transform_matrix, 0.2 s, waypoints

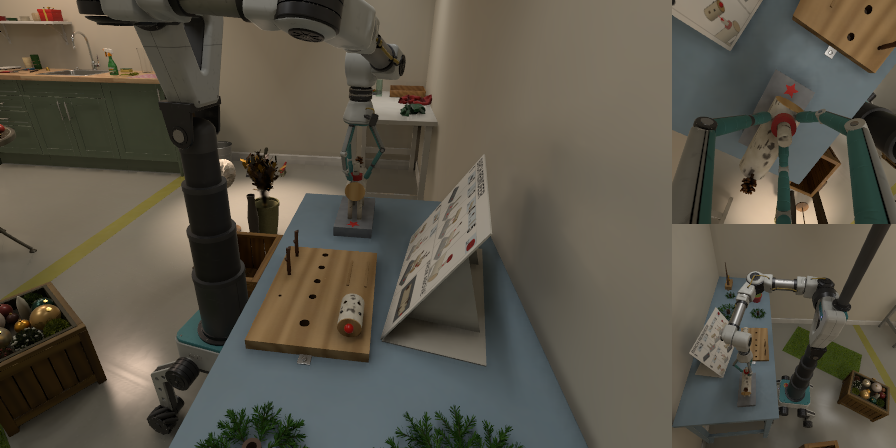R 407 138 147, -2 1 -100, -99 -16 2, 41, tips 0 -27 199, 22 13 199, -24 13 200. Base. Camera 649 -829 511, -26 85 -46, 95 30 1
matrix: 0.162 -0.986 -0.021 0.407 -0.987 -0.163 0.006 0.138 -0.010 0.019 -1.000 0.147; gripper: 0.041; thumb: 0.000 -0.027 0.199; index: 0.022 0.013 0.199; middle: -0.024 0.013 0.200
base: 0.000 0.000 0.000

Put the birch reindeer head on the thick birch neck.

gripper: 0.069; thumb: 0.000 -0.044 0.200; index: 0.038 0.022 0.199; middle: -0.038 0.022 0.200
